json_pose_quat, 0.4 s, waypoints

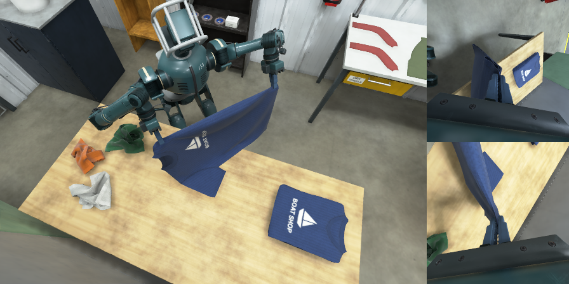R 439 -302 1142, 47 0 -88, 88 0 47, 4. L 438 298 1150, 48 0 -88, 88 0 48, 3. Base. Camera 934 -297 1936, -42 21 -88, 49 87 -3
{"right": {"position": [0.439, -0.302, 1.142], "rotation": [0.170, 0.687, 0.686, 0.169], "gripper": 0.004}, "left": {"position": [0.438, 0.298, 1.150], "rotation": [0.173, 0.686, 0.684, 0.175], "gripper": 0.003}, "base": [0.000, 0.000, 0.000]}

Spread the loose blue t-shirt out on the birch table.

{"right": {"position": [0.440, -0.302, 1.143], "rotation": [0.171, 0.687, 0.686, 0.169]}, "left": {"rotation": [0.173, 0.686, 0.684, 0.176], "gripper": 0.000}, "base": [-0.002, 0.002, -0.004]}
